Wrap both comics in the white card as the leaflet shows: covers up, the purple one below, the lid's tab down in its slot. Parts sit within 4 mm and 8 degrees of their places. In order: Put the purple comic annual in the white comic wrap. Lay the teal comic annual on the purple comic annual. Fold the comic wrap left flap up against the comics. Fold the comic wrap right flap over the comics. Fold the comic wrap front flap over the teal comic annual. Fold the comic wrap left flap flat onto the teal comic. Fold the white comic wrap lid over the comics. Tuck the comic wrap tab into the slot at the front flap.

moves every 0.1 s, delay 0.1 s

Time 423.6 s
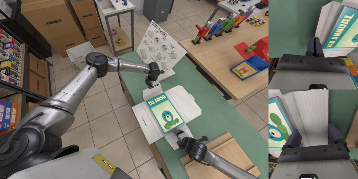C564 R577669241513597522540515410083e626587184 L533659330508598484543482412004e452591327

R500488501511504505489e502494478
R499488500510501508500e502490476
R498488502508498509490
R498491503506497508500
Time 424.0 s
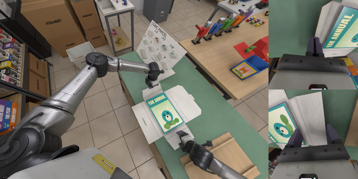C564 R577664241504594533536530412070e627584174 L533659330508598484543482411004e452591327

R498494504504498506500
R498497503502499504500
hold
hold
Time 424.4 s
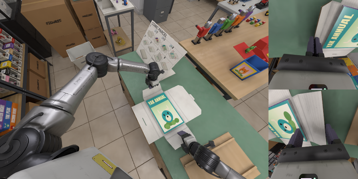C564 R577663241498593536536534413069e627582171 L533659330508598484543482411004e452591327

hold
R498497504500498503494 L501504497499500499500
R496493507499496505460 L502504495497500499512
R495492509498495506460 L505505491495500498500
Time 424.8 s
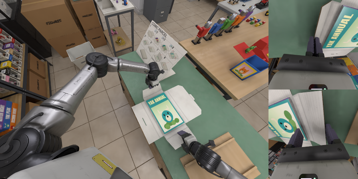C564 R576661242494594534538534414065e627581171 L533659330508598482543480412004e452591327

R495493510497495505460 L507505486495500497500
R496497507494496502460 L508503484498500499500
R496501506491497499460 L506499486502500501484
R498502505489499497463 L505498491505500502500
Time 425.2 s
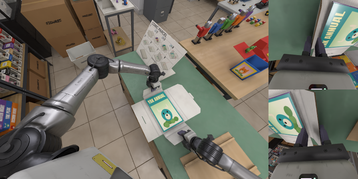C564 R575660245489596525542527413029e628579179 L536660325509597480542478412016e454593327

R498502505490500496500 L503499494505500502500
hold
hold
L500500499500500500500
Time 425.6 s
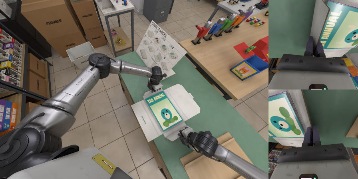C564 R574659247492598517543519412002e628578184 L537660323507599485543483411002e455592326

hold
hold
hold
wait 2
R500500499495500498500e499496513 L502499496502500501500
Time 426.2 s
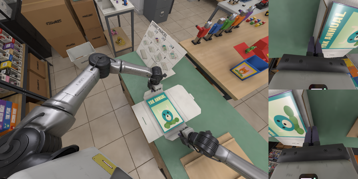C564 R574659247492598517543519412001e628578184 L537660324507599485543484411001e455592326

R499496502492500496500 L503497495505500502500
R498492506492500496500 L503496497506500503500
R497490509493500497500 L503495498506500503500
R496490511493500497500 L503495497507500503500
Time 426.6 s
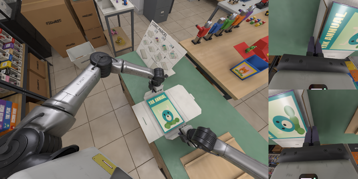C564 R573656248497600506543507410001e627575193 L538659322503600494544494410001e458589326

R495491512493500496500 L504495496507500503500
R494492513493500496500 L505495493507500503500
R494493514493500497500 L505495489507500504500
R494496514493500497500 L507496487507500503500
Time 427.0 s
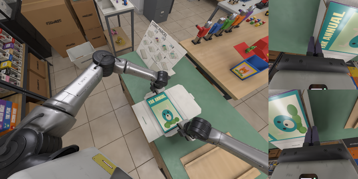C564 R571653253503600494543494410001e624573205 L539657320497600506543507410001e463586325

R494498513494500497500e491495528 L507498487506500503500e515492496
R494500512495500497500 L506500488505500503500
R494502511495500498500 L505502490505500502500
R495503510496500498500 L504503491504500502500
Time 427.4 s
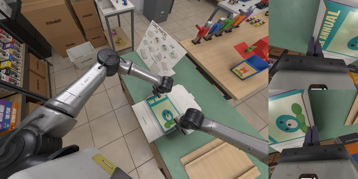C564 R569652258508598484543482411001e620571216 L541657315492598516543518411001e469584324

R496504508497500499500 L504503492503500502500
hold
L501502498
R502501495500500500500 L498500504500500500500
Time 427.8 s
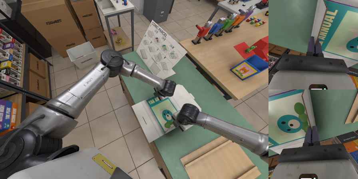C564 R568653260509598481543478412001e618572220 L542657314491598520542522412001e472583323

R505500490498500499500 L495500509502500501500
R506503487495500498500 L493503513505500503500
R506508487493500496500 L493507514507500504500
R505512490491500496500 L495511510508500504500
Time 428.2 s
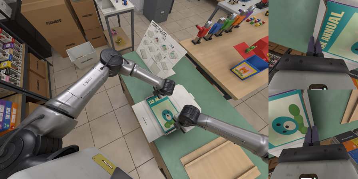C564 R570654256513596474542471414001e619572220 L540658318487596526541529414001e472583323

R503513494491500496500 L497512507509500504500
R501512497492500496500 L498512503508500504500
R500510498494500497500 L499510502506500503500
R500507499497500498500 L499506501504500502500
